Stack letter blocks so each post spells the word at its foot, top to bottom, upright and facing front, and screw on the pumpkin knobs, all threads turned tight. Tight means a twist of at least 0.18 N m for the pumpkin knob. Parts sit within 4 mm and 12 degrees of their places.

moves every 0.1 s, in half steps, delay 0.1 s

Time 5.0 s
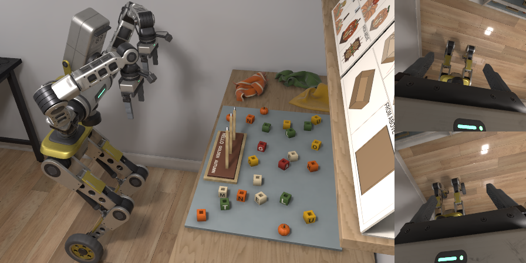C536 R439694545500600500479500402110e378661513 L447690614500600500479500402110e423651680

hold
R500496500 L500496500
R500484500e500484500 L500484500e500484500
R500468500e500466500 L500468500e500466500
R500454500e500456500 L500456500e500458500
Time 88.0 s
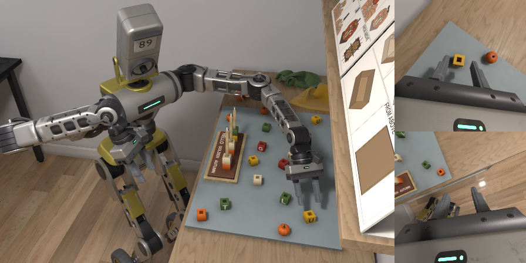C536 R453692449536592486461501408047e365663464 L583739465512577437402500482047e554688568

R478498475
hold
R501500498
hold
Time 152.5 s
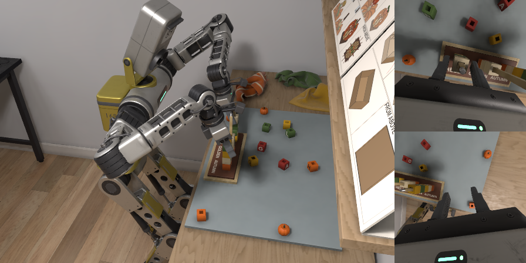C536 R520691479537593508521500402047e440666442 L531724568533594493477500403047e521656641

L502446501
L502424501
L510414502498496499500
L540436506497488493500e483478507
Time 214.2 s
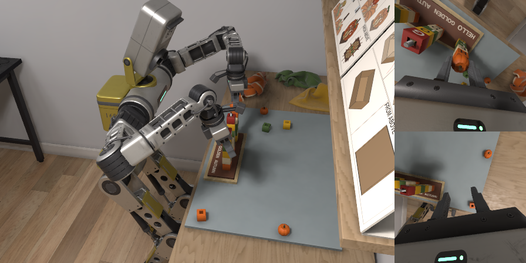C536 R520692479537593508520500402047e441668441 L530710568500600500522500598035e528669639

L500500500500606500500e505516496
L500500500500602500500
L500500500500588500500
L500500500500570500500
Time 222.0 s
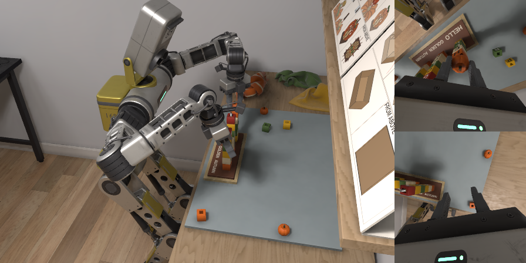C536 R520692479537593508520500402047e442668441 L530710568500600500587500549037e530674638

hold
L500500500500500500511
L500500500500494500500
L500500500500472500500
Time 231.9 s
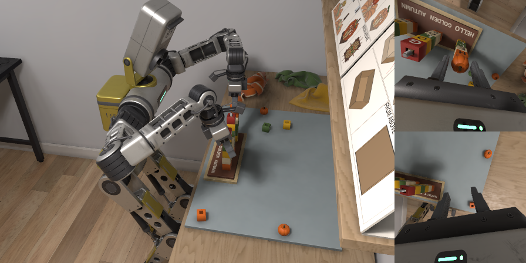C536 R520692479537593508520500402047e442668441 L530710568500600500495500600049e528669639

L500500500500398500500e492480504
L500498500500396500500
L500500500500396500500
L500500500500396500500e491478503
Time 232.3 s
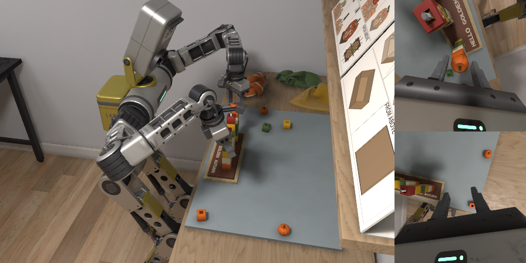C536 R520692479537593508520500402047e442668441 L530710568500600500426500567049e526665640

L500500500500396500500
L500500500500396500500
L500500500500396500500e489478502
L500500500500396500500
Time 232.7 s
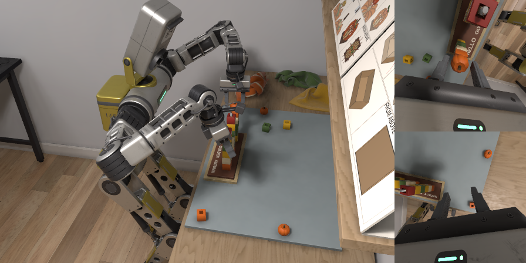C536 R520692479537593508520500402047e442668441 L530710568500600500400500494049e524660640

L500500500500396500500
L500500500500398500500e487476501
L500500500500412500500
L500500500500432500500
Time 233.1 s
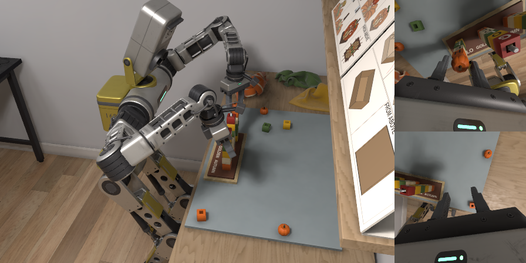C536 R520692479537593508520500402047e442668441 L530710568500600500433500426049e522655640

L500500500499460502500
hold
hold
hold
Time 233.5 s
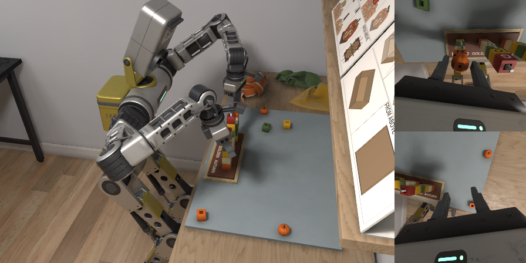C536 R520692479537593508520500402047e442668441 L530710568499600500454500411049e521655640

L500474500
L502450504501500498508
L517448524501496498500e483482517
L535460551500492500500e483494539
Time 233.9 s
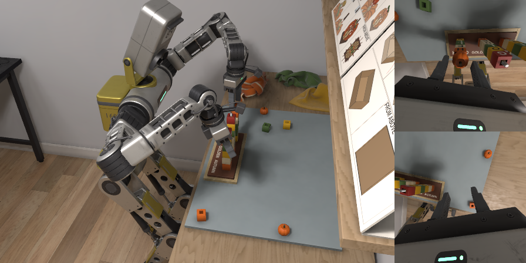C536 R520692479537593508520501402047e442668441 L532702570500600500455501411057e519652641

L550482571500492500500e486510551
L556504578500490500500e488522555
L554530574500490500500e493532551
L548552567500490500500e495538545
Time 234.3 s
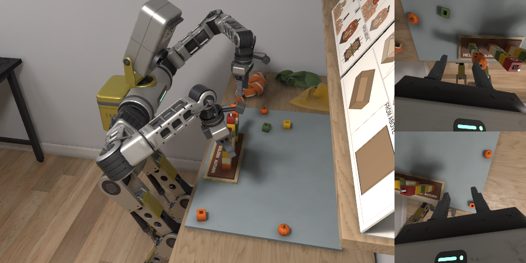C536 R520692479537593508520500402047e441668441 L542701585500600500461500408057e517656653

L544564562500492500500e495538543
L544564562500492500500
L544564562501492498500
L544564562501492498500
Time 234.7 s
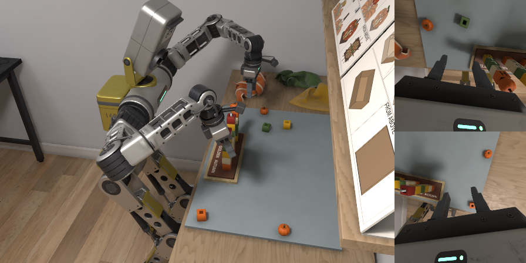C536 R520691479537593508520500402047e441668441 L554717601500600500467500405057e515665662

L544564562500490500500
L544564562500490500500
L545564561501492498500
L544562560501492498500e496522512
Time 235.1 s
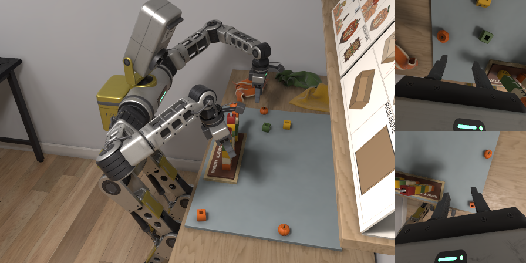C536 R520692479537593508520500402047e441668441 L564731614500600500474500403057e514673667

L535550551500494500500
L524534536500496500500
L512518518
L505506503501498498500
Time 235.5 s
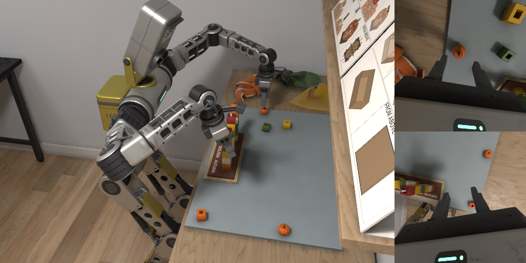C536 R520692479537593508520500402047e441668441 L569739623500600500477500403057e514676668

hold
hold
hold
L500500500
L500510500
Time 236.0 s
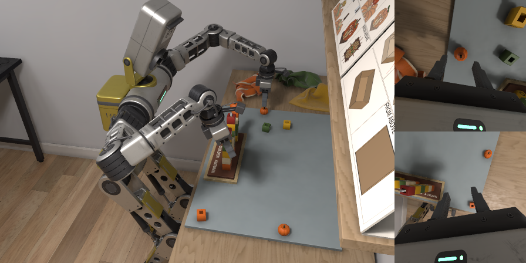C536 R520692479537593508520500402047e442668441 L569740623500600500478500402057e514676668

L498532499
L499544497
L499542497
L500536500
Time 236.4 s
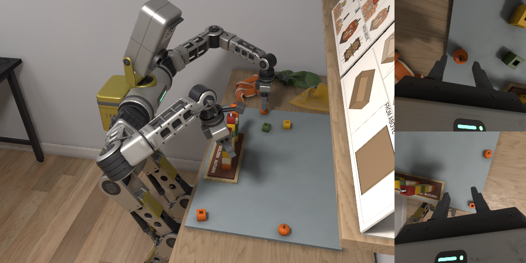C536 R520692479537593508520500402047e442668441 L569748622500600500478500402057e515679668

L500532500
L500524500
hold
hold
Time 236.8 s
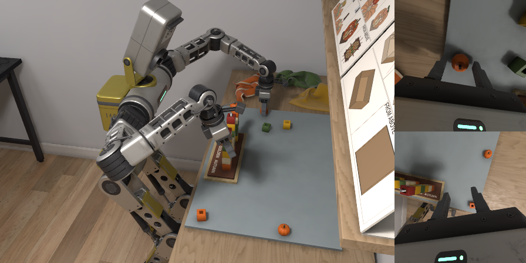C536 R520692479537593508520500402047e442668441 L569753622500600500478500403057e516681668

L500500500500500500460
L500500500499500502460
L500500500499500502460
L500500500500500500490
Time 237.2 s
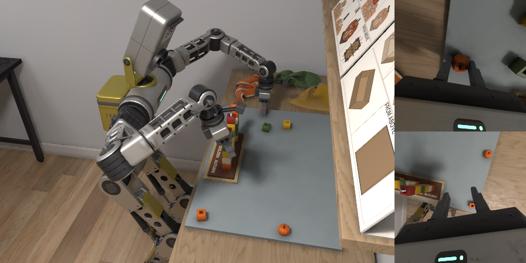C536 R520692479537593508520500402047e442668441 L569753622500600500478500402036e516681668

L500500500500500500490
L500500500500500500490
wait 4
L497474493
L493448485e496474499
L481432467
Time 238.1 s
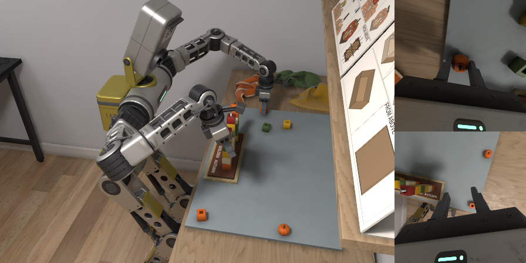C536 R520692479537593508520500402047e442668441 L569749621500600500478500402036e515679668

L471428451
L465426442
L463428440
L465430439e505460475
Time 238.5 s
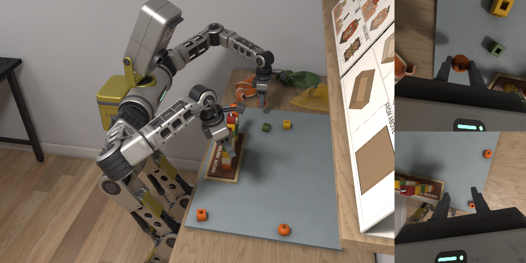C536 R520692479537593508520500402047e441668441 L561731609500600500478500402036e516672665

L466430437
L463430438
L463430438
L465430439
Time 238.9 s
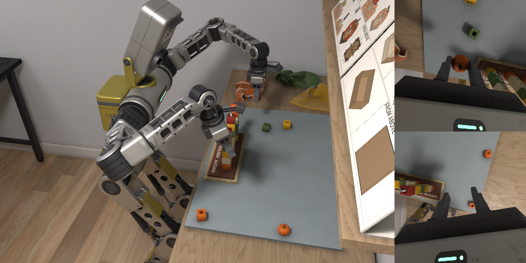C536 R520692479537593508520500402047e442668441 L554717597500600500478500402036e518663657

L466430437
L464432436e501456452
L461436434e499454448
L458450427e502462445
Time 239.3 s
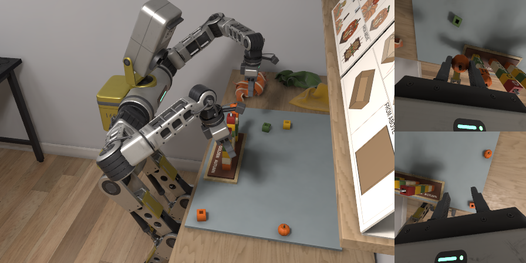C536 R520692479537593508520500402047e442668441 L546702582500600500478500402036e518654647

L455464420e503468439
L453476416e502472433
L450482414e500476430
L450484414e497478427
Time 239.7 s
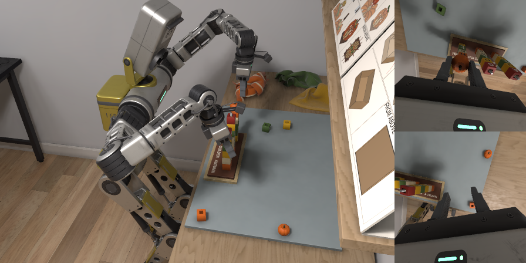C536 R520692479537593508520500402047e442668441 L536694565500600500478500402036e518647632

L454484419e494480428
L462486432e492484441
L473490452
L485496475
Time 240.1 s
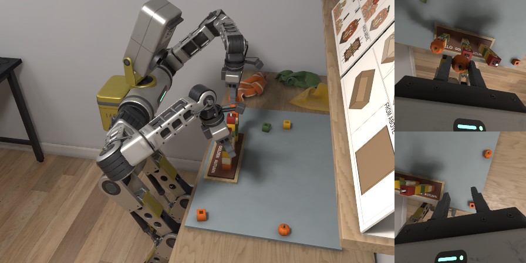C536 R520691479537593508520500402047e442668441 L526690547500600500478500402036e517644618

hold
L500500500
hold
hold
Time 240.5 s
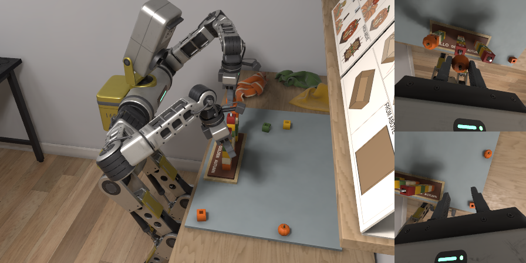C536 R520692479537593508520500402047e442668441 L525690546500600500478500402036e517644618

L502506501
L502510501
L500512500
L500510500
L500510500
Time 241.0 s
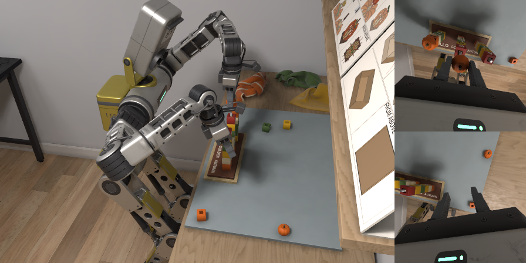C536 R520692479537593508520500402047e442668441 L525692546500600500478500402036e517644618

L500512500
L500512500
L500510500
L500510500
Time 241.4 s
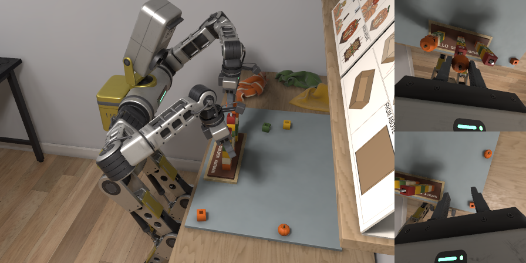C536 R520692479537593508520500402047e442668441 L525695546500600500478500402036e518645618

L500512500
L500512500
L500510500
L500510500
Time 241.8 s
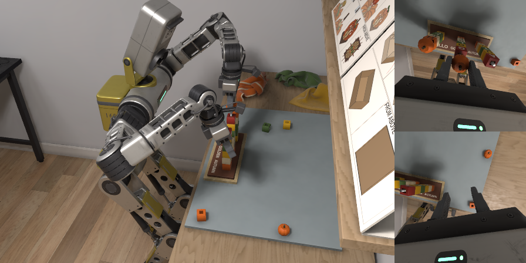C536 R520692479537593508520500402047e442668441 L525698546500600500478500402036e519646618

L500510500
L500508500
L500508500
L500508500
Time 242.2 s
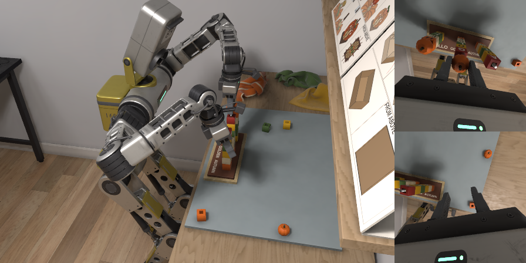C536 R520692479537593508520500402047e442668441 L525699546500600500478500402036e519647618

L500508500
L500510500
L500510500
hold
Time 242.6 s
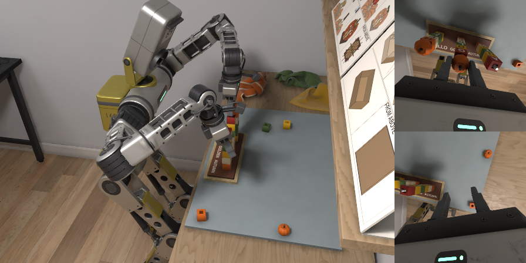C536 R520692479537593508520500402047e442668441 L525702546500600500478500402036e520648618

L500502500
hold
hold
L500502500500530500500e503504499
L500502500500562500500
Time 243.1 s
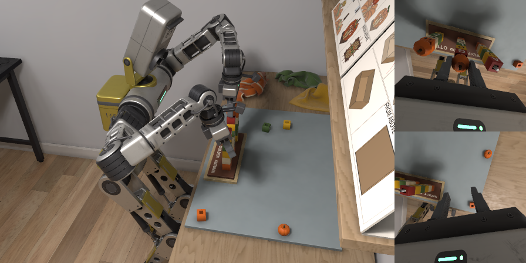C536 R520692479537593508520500402047e442668441 L525702546500600500475500403036e520648618

L500502500500584500500
L500502500500600500500e514522500
L500502500500606500500
L500502500500606500500
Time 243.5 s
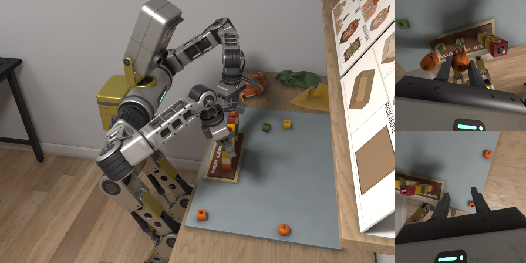C536 R520691479537593508520500402047e441668441 L525702546500600500420500440036e523653618

L500502500500608500500e513524499
L498502499500608500500
L498502499500606500500
L498502499500606500500e511524498
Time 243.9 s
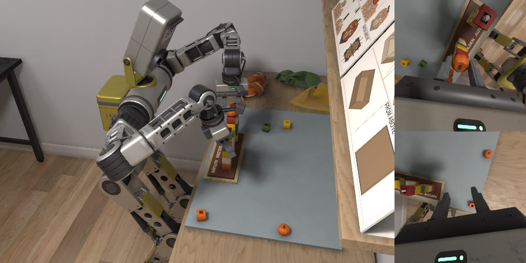C536 R520692479537593508520500402047e442668441 L525702546500600500404500526036e526659617

L498502499500608500500
L498502499500608500500
L498502499500608500500e508520496
L498502499500608500500e502504501
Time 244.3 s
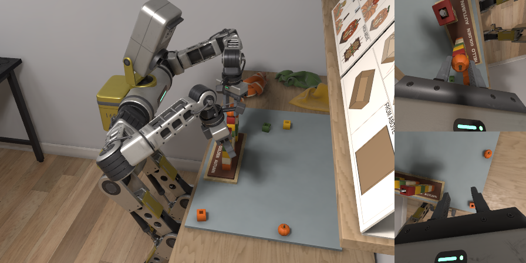C536 R520692479537593508520500402047e442668441 L525702546500600500444500583036e528663616

L498502499500608500500e499498502
L498502499500606500500
L497502501502606501500e500500500
L497502501502608501500e499496502
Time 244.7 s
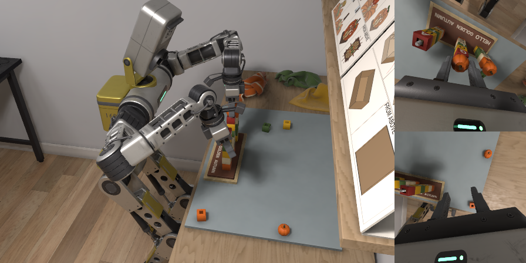C536 R520692479537593508520500402047e442668441 L525702546500600500532500595036e528663616

L497502501500608500500
L500502500500604500500e506518495
L500502500502592501500
L497502501502572501500
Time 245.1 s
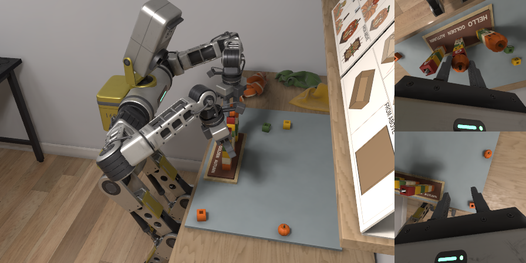C536 R520692479537593508520500402047e442668441 L525702546500600500585500553036e529666616

L499502502500542500500
L499502502500514500512
hold
hold
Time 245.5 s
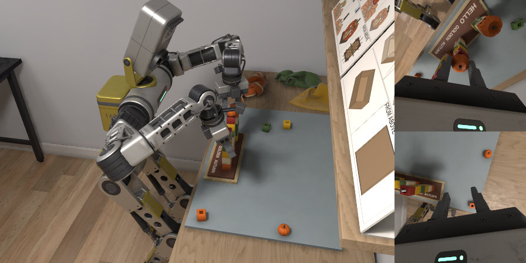C536 R520692479537593508520500402047e442668441 L525702546500600500596500529048e530668615

L500500500500500500500
L500500500500496500500
L500500500500470500500
L500498500500440500500e490470508
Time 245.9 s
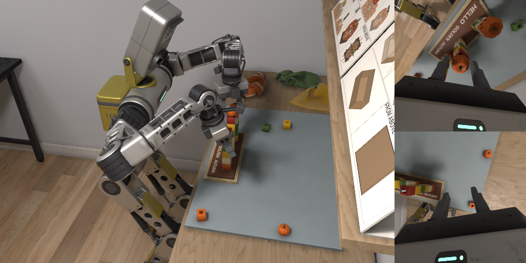C536 R520692479537593508520500402047e442668441 L525702546500600500592500538048e530668616

L501498498500416500500e483454510
L500500500500400500500
L500500500500392500500e489474505
L500500500500392500500
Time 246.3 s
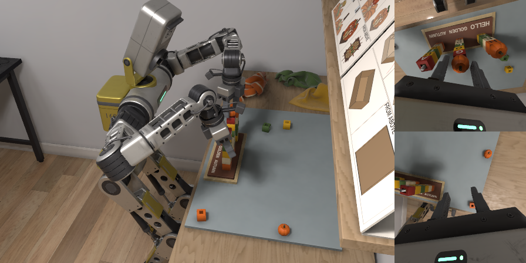C536 R520691479537593508520500402047e442668441 L525702546500600500544500590048e527660617

L500500500498392499500e488474504
L500500500500390500500
L500498500500390500500e486474503
L500500500500392500500
